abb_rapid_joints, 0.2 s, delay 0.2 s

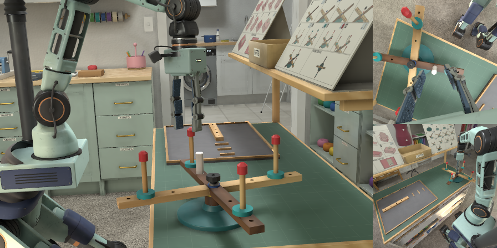R joints -12 16 -49 98 9 69 -78, 415 -240 959, -1 -8 -100, -62 78 -5, 56. Torso joints 200. Base. Camera 336 -1324 1204, 7 97 -22, 100 -8 -4
MoveAbsJ [-11.6,15.6,-49.4,98.1,8.6,69.5,-77.5], vmax, fine, tool0;
g_MoveTo 55.9;
Set_torso [200.0];
Set_base [0.0,0.0,0.0];

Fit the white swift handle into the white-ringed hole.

MoveAbsJ [-20.0,2.9,-49.8,104.2,0.1,70.8,-63.0], vmax, fine, tool0;
g_MoveTo 59.8;
Set_base [0.0,-0.1,0.0];
